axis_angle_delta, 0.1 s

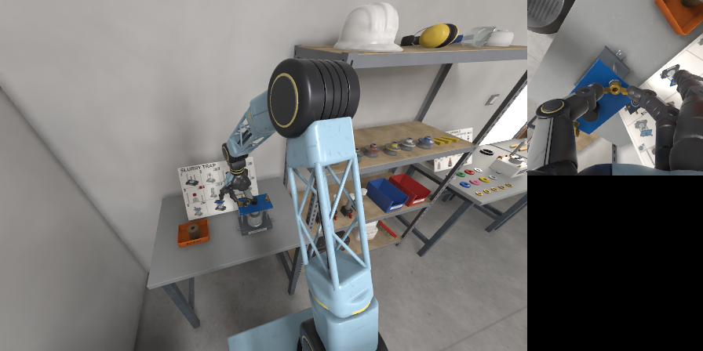R 670 106 1007, 1 0 -100, 76 65 1, 34, tips 0 -30 176, 30 95 176, 0 28 178, -30 95 176. Camera 23 179 1657, 76 -22 -61, -28 -96 0

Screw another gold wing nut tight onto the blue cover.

position: 0.0 0.0 0.0; gripper: 3.0; thumb: 0.0 0.1 0.0; index: 0.0 0.0 0.0; middle: 0.0 -0.1 0.0; ring: 0.0 0.0 0.0
